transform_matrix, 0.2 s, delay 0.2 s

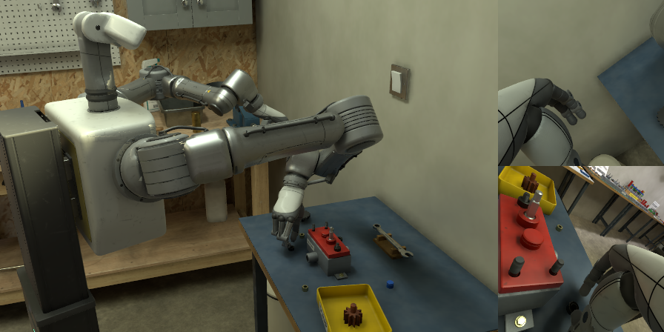R 456 -129 20, -6 -3 -100, -87 -50 7, 11, tips 17 31 122, 18 70 124, 7 47 80, -11 44 71. L 603 128 182, 0 0 -100, -95 31 0, 69, tips 12 -8 134, 25 -93 136, 7 -93 135, -11 -43 71. Base. Camera -232 -1016 692, 50 78 -37, 83 -55 -4
right matrix: 0.497 -0.865 -0.061 0.456 -0.868 -0.496 -0.031 -0.129 -0.004 0.068 -0.998 0.020; gripper: 0.011; thumb: 0.017 0.031 0.122; index: 0.018 0.070 0.124; middle: 0.007 0.047 0.080; ring: -0.011 0.044 0.071
left matrix: -0.307 -0.952 -0.002 0.603 -0.952 0.307 -0.002 0.128 0.002 0.001 -1.000 0.182; gripper: 0.069; thumb: 0.012 -0.008 0.134; index: 0.025 -0.093 0.136; middle: 0.007 -0.093 0.135; ring: -0.011 -0.043 0.071
base: 0.000 0.000 0.000

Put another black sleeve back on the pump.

right matrix: 0.498 -0.865 -0.060 0.456 -0.867 -0.497 -0.031 -0.129 -0.003 0.067 -0.998 0.003; gripper: 0.005; thumb: 0.018 0.036 0.122; index: 0.019 0.065 0.124; middle: 0.006 0.047 0.079
left matrix: -0.307 -0.952 -0.002 0.603 -0.952 0.307 0.000 0.129 0.001 0.002 -1.000 0.182; thumb: 0.011 -0.009 0.134; middle: 0.007 -0.093 0.136
